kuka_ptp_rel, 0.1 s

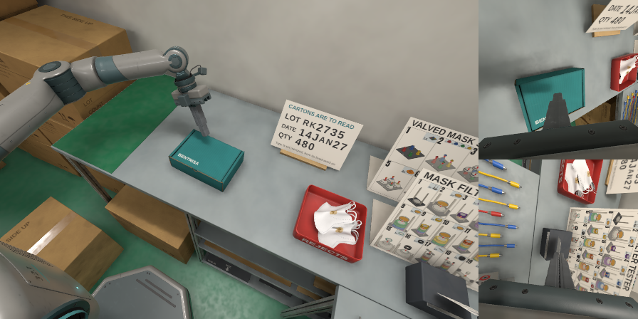R joints 103 89 -87 56 101 -77 -128, 505 -869 181, 53 4 -85, 85 7 53, 0. L joints 89 19 -81 72 108 -82 53, 686 -10 132, -13 -44 -89, 4 -90 44, 0. Torso joints 657. Base. Camera 213 -359 750, 55 23 -80, 47 -88 7

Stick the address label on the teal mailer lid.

R: PTP_REL {A1 -0.01, A2 0.13, A3 0.01, A4 0.51, A5 -0.08, A6 0.07, A7 0.39}
R: GRIP(0.0)
